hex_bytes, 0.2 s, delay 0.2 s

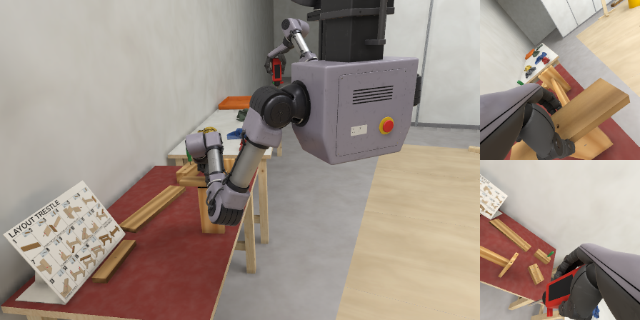R 161 168 1650, 0 99 15, -92 -6 38, 32, tips -6 20 121, 22 63 123, 5 71 125, -14 78 121, -32 65 109. L -155 552 1285, -2 100 1, -17 1 -99, 49, tips 16 -13 124, 23 -77 125, 5 -77 125, -12 -43 55, -28 -40 51. Base. Camera 801, -2 34 94, 100 6 0

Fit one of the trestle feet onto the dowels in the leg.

800800800800800800D358008008008008008008008008008008008008008008008047FD812800800800A3E800800800800800800800800800800800800800800800800800800
